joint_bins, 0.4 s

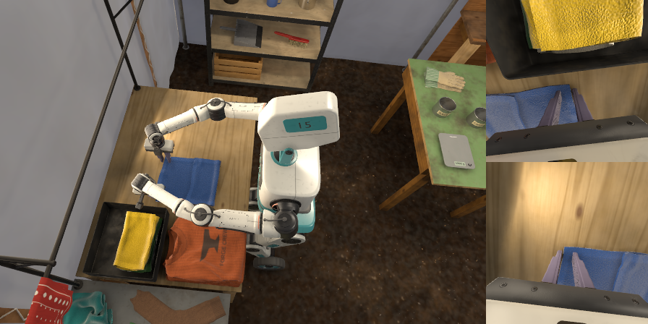R joints 77 12 -80 43 -102 89 121, 604 -155 815, -6 0 -100, -100 3 6, 26. L joints 78 -2 -77 28 -98 84 117, 609 46 816, -6 -16 -99, 100 -2 -6, 29. Torso joints 338. Base. Camera 247 587 2304, -2 -46 -89, -100 -6 6

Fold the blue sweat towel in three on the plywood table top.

127 130 128 132 129 129 130 41 126 134 127 141 127 128 135 45 128 128 128 128
